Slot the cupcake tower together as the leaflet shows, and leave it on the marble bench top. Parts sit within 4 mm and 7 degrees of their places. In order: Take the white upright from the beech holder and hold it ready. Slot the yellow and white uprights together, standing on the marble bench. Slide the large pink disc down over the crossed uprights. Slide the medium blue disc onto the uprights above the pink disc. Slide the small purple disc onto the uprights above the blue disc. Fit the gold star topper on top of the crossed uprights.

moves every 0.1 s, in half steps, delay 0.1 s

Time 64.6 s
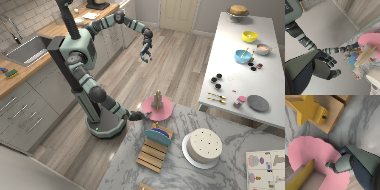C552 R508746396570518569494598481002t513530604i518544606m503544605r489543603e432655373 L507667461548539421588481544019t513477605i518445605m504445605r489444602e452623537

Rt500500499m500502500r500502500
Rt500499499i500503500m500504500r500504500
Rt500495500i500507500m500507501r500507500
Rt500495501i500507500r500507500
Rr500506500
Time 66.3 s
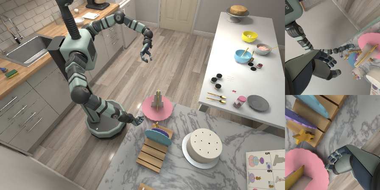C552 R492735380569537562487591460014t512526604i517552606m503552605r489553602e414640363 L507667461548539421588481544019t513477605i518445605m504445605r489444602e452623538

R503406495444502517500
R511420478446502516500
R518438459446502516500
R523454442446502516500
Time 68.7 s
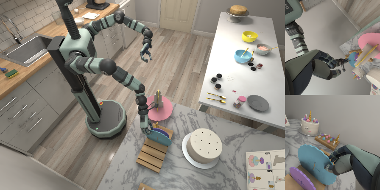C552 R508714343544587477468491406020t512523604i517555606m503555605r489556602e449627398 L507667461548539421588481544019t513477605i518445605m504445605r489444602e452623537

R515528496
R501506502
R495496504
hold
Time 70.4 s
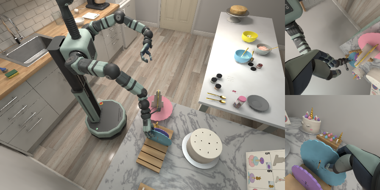C552 R511720342544587477468491406011t512527605i517550606m503550606r489551603e452636399 L507667461548539421588481544019t513477605i518445605m504445605r489444602e452623537

Ri500493499m500494499r500494499
Rt500507499i500495499m500494499r500495499
Rt501510496i500493497m501498498r500493500
Rt502519492i499489495m501497498r500495500
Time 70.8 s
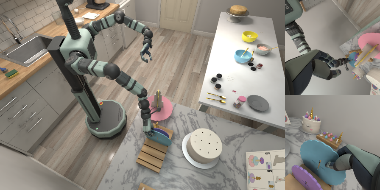C552 R511720342544587477468491406001t512531606i518545606m503544605r489543602e452636399 L507667461548539421588481544019t513477605i518445605m504445605r489444602e452623537

Rt503525488i498485493m501495497
R497480503r501495498
R497452503i496485493
R496428501502500499500t500525488
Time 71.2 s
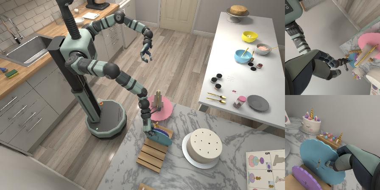C552 R511717342544587477468491406000t515532605i524543605m504543604r489540603e452635399 L507667461548539421588481544019t513477605i518445605m504445605r489444602e452623537

R496418501504500499500i492486493r502495498
R496408501515498496500
R496396498526494494500
R495386497536492491500
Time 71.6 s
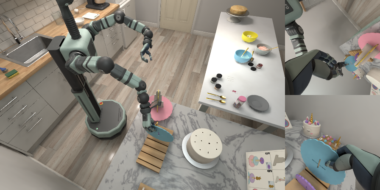C552 R511700342546587484469499405000t515532605i522544606m504543604r490540603e446622397 L507667461548539421588481544019t513477605i518445605m504445605r489444602e452623537

R493380495544492490500
R496382501545492489500t499525488i495484492r501495497
R498390510547492487500
R500412531547490487500
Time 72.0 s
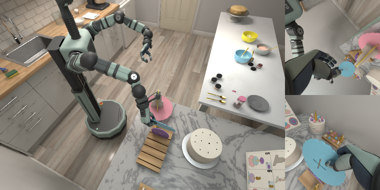C552 R511675342553584514476531408000t514533605i518545606m504542604r490539602e432609389 L507667461548539421588481544019t513477605i518445605m504445605r489444602e452623537

R501442561547490487500i499484493m500498499r500498499
R504472590545492489500
R504492608545492489500
R506500617547492487500i496483492m500497499r501496498
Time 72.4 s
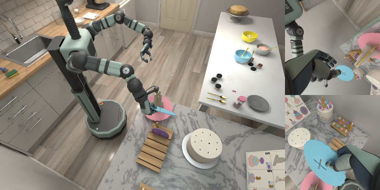C552 R512664357558569544485562423000t514533605i520545606m504543604r489540602e425605385 L507667461548539421588481544019t513477605i518445605m504445605r489444602e452623537

R506504620547490487500
R504506618547490487500
R505508616547490487500
R504522603545492489500
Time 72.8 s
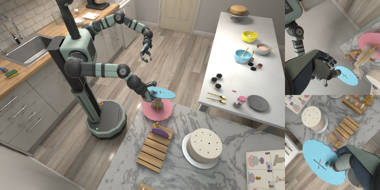C552 R514664383559544568496585448000t514533605i520544606m504543604r490540603e418609377 L507667461548539421588481544019t513477605i518445605m504445605r489444602e452623537

R504548580545492489500r501494497
R501578551547490487500
R501606523547490487500
R498594504536494491500
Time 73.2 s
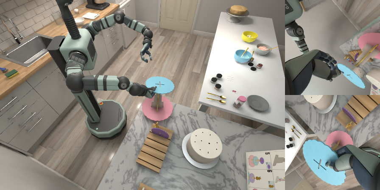C552 R515675399556514582507598479000t514533605i520544606m504543604r489540602e416623368 L507667461548539421588481544019t513477605i518445605m504445605r489444602e452623537

R495550497519498495500
hold
hold
hold
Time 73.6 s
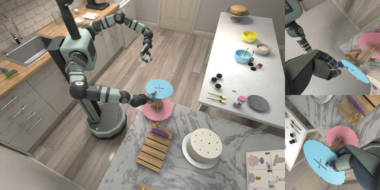C552 R515684398555501583510599492000t514533605i520544606m504543604r489540602e416634365 L507667461548539421588481544019t513477605i518445605m504445605r489444602e452623537

Ri496483492r502494496
hold
R497502500
Rm500498499r500497498
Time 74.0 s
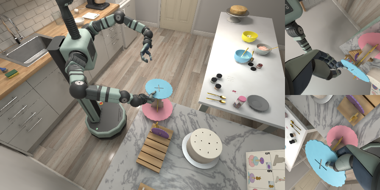C552 R515685398555502583510599492000t514533605i519545606m504543604r491539601e416634365 L507667461548539421588481544019t513477605i518445605m504445605r489444602e452623537

hold
hold
hold
R495516504508502488500
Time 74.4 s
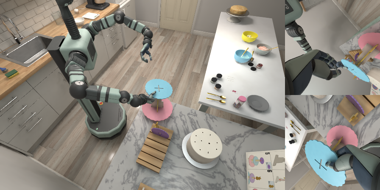C552 R515685398555502583510599491000t514533605i518545606m504543604r490539601e416634365 L507667461548539421588481544019t513477605i518445605m504445605r489444602e452623537

R494536505516506476500
R491546505520508471500
R491540505520508471500
R493522504513506481500
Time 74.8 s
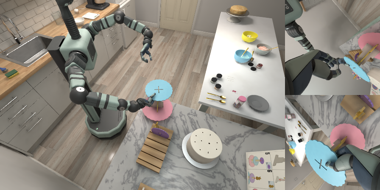C552 R514692399557483580526597502000t514533605i518545606m504543604r490539601e414642362 L507667461548539421588481544019t513477605i518445605m504445605r489444602e452623537

hold
R497496505
R495498504
hold
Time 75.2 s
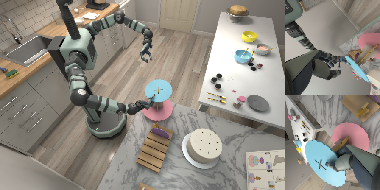C552 R514694399558477578531595505000t514533605i518545606m504543604r490539601e413646362 L507667461548539421588481544019t513477605i518445605m504445605r489444602e452623537

hold
R496496501
R497494503
R495494504
